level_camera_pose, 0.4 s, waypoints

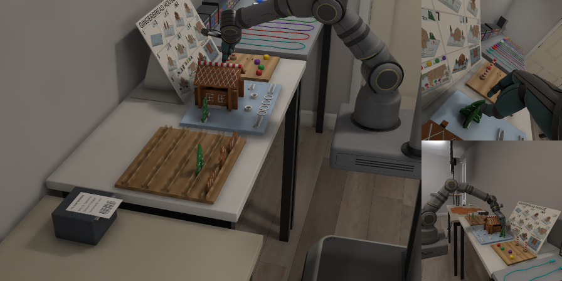R 34 786 1871, -19 97 13, 32 -7 95, 9, tips 13 24 105, 13 55 105, 5 37 61. Base. Camera 1734, -1 51 86, 100 2 0
R509697718481597513532493595009t500500500i500500500m500500500 B500500500

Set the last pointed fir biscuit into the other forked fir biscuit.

R506681704477597508516496599010m500500501
